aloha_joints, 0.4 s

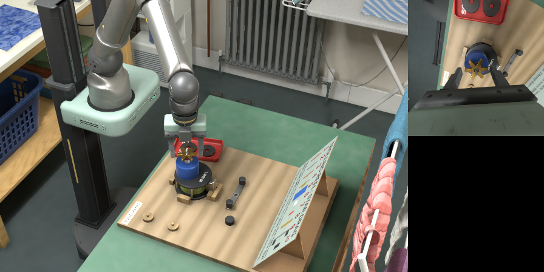R joints 7 24 -32 102 15 58 21, 463 -258 151, 0 0 -100, 90 43 0, 66. Torso joints 528. Camera 992 -1269 1190, -32 69 -65, 91 42 -1
[0.114, 0.418, -0.551, 1.775, 0.255, 1.019, 0.368, 0.60, 0.528]

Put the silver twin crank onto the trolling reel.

[0.100, 0.392, -0.564, 1.724, 0.234, 1.093, 0.414, 0.60, 0.528]
